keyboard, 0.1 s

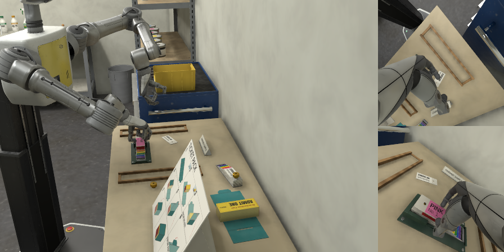R -247 807 1669, 1 100 4, 99 -2 12, 19, tips 16 26 123, 18 74 124, 7 48 68, -11 47 60. L -151 665 1862, 80 61 0, 60 -79 15, 28, tips 15 -20 122, 17 -81 124, 7 -47 80, -11 -43 71. Base. Camera 856, -1 40 92, 100 2 0

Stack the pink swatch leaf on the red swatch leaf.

R> r1 k1 x15
